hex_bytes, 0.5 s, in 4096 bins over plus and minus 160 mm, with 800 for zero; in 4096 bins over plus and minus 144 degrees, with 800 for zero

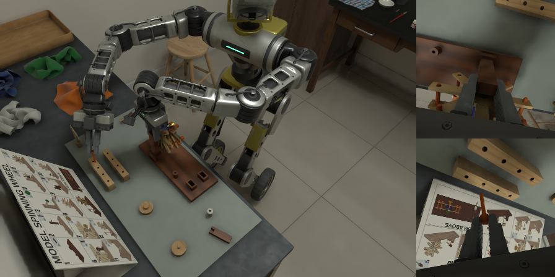R -354 813 618, -11 80 -58, 99 8 -8, 11. L -163 793 668, -2 100 -2, -66 0 76, 25. Base. Camera 938, 1 77 64, 100 -2 0

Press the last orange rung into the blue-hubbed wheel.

A3A9534C88D26A079CFFF800800800800800800FFC800800800
